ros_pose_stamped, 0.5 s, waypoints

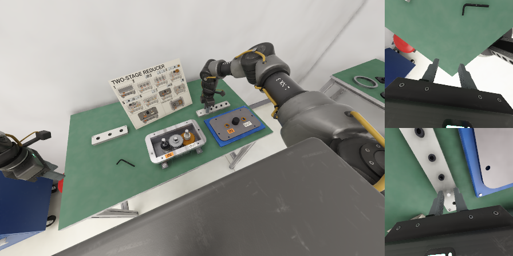R 625 -340 34, 0 0 -100, -99 13 0, 25. L 430 380 192, 0 -1 -100, -85 -53 0, 48. Base. Camera 117 -28 668, 52 -22 -82, -38 -92 0
right_pose: {position: {x: 0.6252, y: -0.3404, z: 0.0343}, orientation: {x: 0.658, y: -0.753, z: 0.001, w: 0.000}}
right_gripper: {position: 0.0247}
left_pose: {position: {x: 0.4300, y: 0.3799, z: 0.1921}, orientation: {x: 0.874, y: -0.485, z: 0.001, w: 0.003}}
left_gripper: {position: 0.0475}
base: {forward: 0.0000, left: 0.0000, turn_left: 0.000}

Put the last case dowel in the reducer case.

right_pose: {position: {x: 0.6255, y: -0.3402, z: 0.0297}, orientation: {x: 0.658, y: -0.753, z: 0.002, w: -0.001}}
right_gripper: {position: 0.0000}
left_pose: {position: {x: 0.4298, y: 0.3799, z: 0.1921}, orientation: {x: 0.874, y: -0.485, z: 0.000, w: 0.002}}
